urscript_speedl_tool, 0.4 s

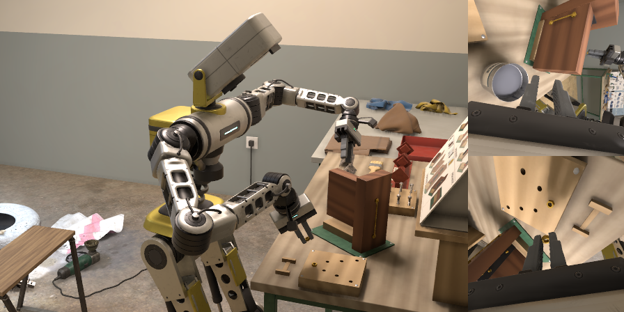R 195 740 1426, 43 86 28, -86 48 -15, 12. L 378 660 1847, -17 64 -75, -57 -68 -45, 24. Base. Camera 1667, 0 33 94, 100 0 0

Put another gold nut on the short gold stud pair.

speedl(in_tool([-0.075, -0.043, 0.023, 0.49, 0.16, -1.60]), a=5) # right
rq_move(236) # right
speedl(in_tool([0.000, 0.000, 0.000, 0.00, 0.00, 0.00]), a=5) # left
rq_move(199) # left
set_base([0.000, 0.000, 0.000])
